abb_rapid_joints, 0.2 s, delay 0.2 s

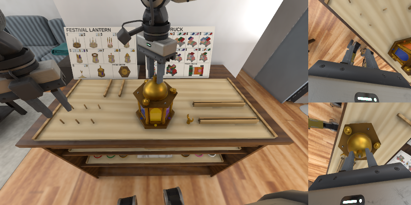R joints 125 21 -113 92 -58 80 120, 440 -68 217, 1 0 -100, 85 52 1, 34. L joints 101 58 -82 121 -76 101 -93, 358 216 194, 0 0 -100, 37 -93 0, 36. Torso joints 353. Base. Head -9 46. Camera 120 -13 427, 69 -11 -72, -16 -99 0
T_ROB_R: MoveAbsJ [124.5,21.1,-113.4,92.2,-58.2,80.5,120.2], vmax, fine, tool0;
T_ROB_R: g_MoveTo 34.1;
T_ROB_L: MoveAbsJ [100.6,57.7,-82.2,121.0,-76.2,101.3,-93.4], vmax, fine, tool0;
T_ROB_L: g_MoveTo 35.6;
Set_torso [352.9];
Set_base [0.0,0.0,0.0];
Set_head [-9.0,45.9];

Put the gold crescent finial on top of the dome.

T_ROB_R: MoveAbsJ [128.4,23.4,-109.8,90.2,-55.3,87.6,113.6], vmax, fine, tool0;
T_ROB_R: g_MoveTo 31.1;
T_ROB_L: MoveAbsJ [100.6,57.7,-82.2,121.0,-76.2,101.3,-93.3], vmax, fine, tool0;
